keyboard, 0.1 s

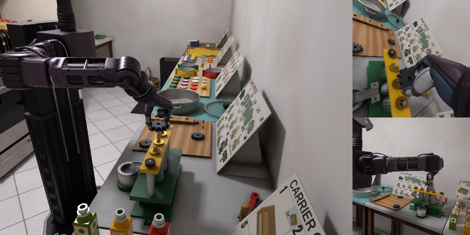R -45 341 665, 0 100 1, 81 -1 59, 27, tips 12 10 104, 12 63 106, 6 38 53, -9 36 47, -18 35 43. Base. Camera 1408, 1 43 90, 100 -2 0

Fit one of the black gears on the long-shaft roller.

> f3 w1 x15
